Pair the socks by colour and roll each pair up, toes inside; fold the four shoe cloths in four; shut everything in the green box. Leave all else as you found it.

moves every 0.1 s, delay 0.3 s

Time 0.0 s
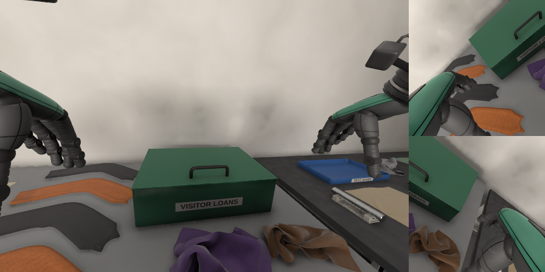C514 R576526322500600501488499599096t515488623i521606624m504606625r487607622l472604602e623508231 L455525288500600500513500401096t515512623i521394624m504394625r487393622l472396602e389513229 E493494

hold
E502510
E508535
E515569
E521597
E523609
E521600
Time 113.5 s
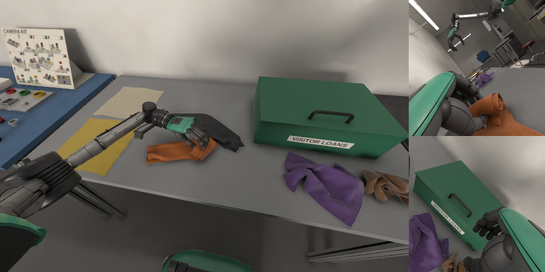C548 R613546298500600501498499600047t515516624i521578625m504578625r487578622l473580609e628524195 L496605334562573472433568531025t515473624i521433626m504433625r487433621l472431609e417572285 E512540

hold
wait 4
L501496499503501505500r500499500
L502492499506503509500t500501500i500499500m500499500r500498500l500499500e493487505
L504490498508503511500
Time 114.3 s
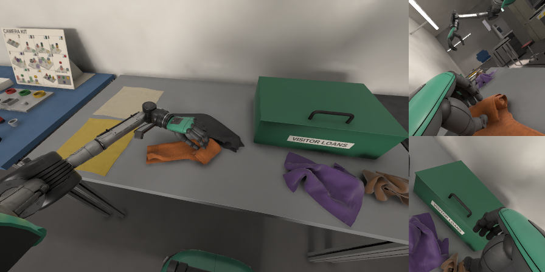C548 R613546298500600501498499600047t515516624i521578625m504578625r487578622l473580609e628524194 L496605334562573472433568531025t515473624i521433626m504433625r487433621l472431609e417572285 E512540

L504491497508503512500i500498500m500498500l500498500
L505492497508503512500t500501500m500499500l500499500
L506492497508504511500t500501500m500499500r500499500l500499500
L507493496508504511500t500501500i500499500m500499500
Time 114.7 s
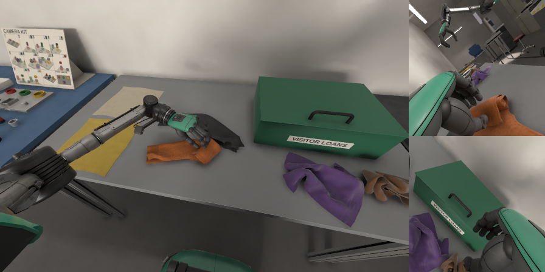C548 R613546298500600501498499600047t515516624i521578625m504578625r487578622l473580609e628524194 L497603334552582476427558537026t515474624i521433626m504433625r487432621l472430609e414568287 E512540

L507494495508503512500t500502500i500499500r500498500l500498500
L507495495508503512500m500499500
L508495494508504511500i500499500m500498500
L508496494508504511500i500499500r500499500
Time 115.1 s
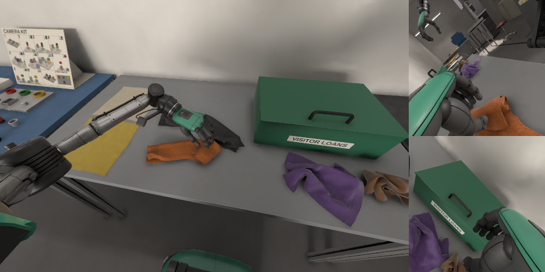C548 R613546298500600501498499600047t515516624i521578625m504578625r487578622l473580609e628524194 L499601332536592484421539547029t515475624i521431626m504431625r487431621l472429609e414564289 E512540

L508497494508503512500t500502500i500498500r500499500l500499500
L508497494508503512500
L508497494508504511500i500498500m500499500r500498500l500498500
L508498494508504511500e510489510
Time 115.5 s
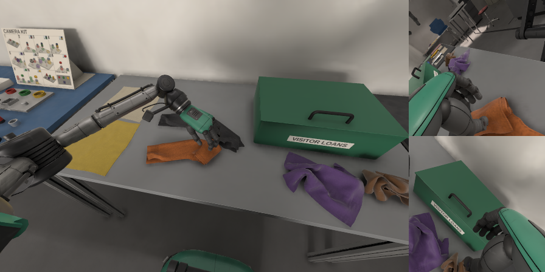C548 R613546298500600501498499600047t515516624i521578625m504578625r487578622l473580609e628524195 L501599330516599496418516555032t515476624i521430626m504429625r487429621l472427609e416559293 E512540

L508499494507503512500t501501500m500498500
L508499494508503512500
L508499494508504511500t500502500i500499500r500499500l500498500
L508499494508504511500m500499500
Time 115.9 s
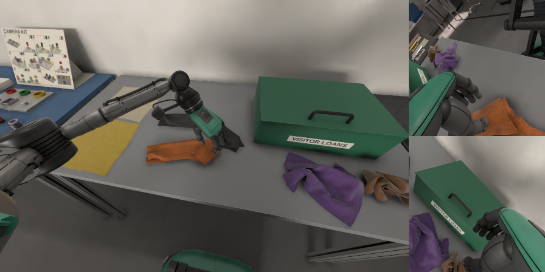C548 R613546298500600501498499600047t515516624i521578625m504578625r487578622l473580609e628524195 L504598328498600507420495560035t515478624i521428626m504428625r487427621l472425609e420555297 E512540

L508499494508503512500t500502500i500498500m500499500r500498500
L508500493508503512500m500499500
L508500494507504511500
L505500497504503506500
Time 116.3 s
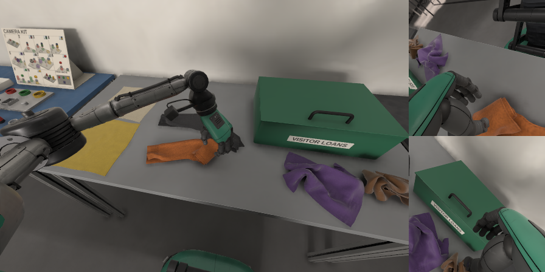C548 R613546298500600501498499600047t515516624i521578625m504578625r487578622l473580609e628524195 L507598326484597517425477562038t515480624i521427626m504427625r487426621l472424609e425553300 E512540

L501500499502501502500
hold
hold
L499506501501500502500t500501500m500499500l500499500
